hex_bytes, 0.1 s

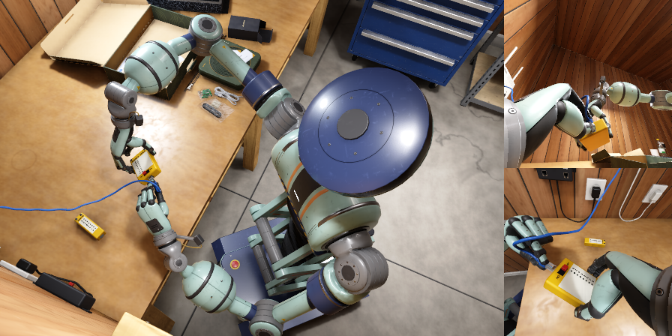R -282 991 538, 47 88 -4, -75 37 -55, 60, tips 15 9 124, 23 84 125, 7 84 125, -10 43 56. L -233 967 449, -18 14 97, 45 89 -5, 0, tips 15 -37 124, 16 -55 125, 7 -45 63, -10 -43 55. Camera 1142, 4 88 46, 100 -4 0

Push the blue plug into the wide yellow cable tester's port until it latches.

8008008008008008008718008008008008008008008008008008008007FF8007F880481B7CEFFF800800800800800800800800800800800800
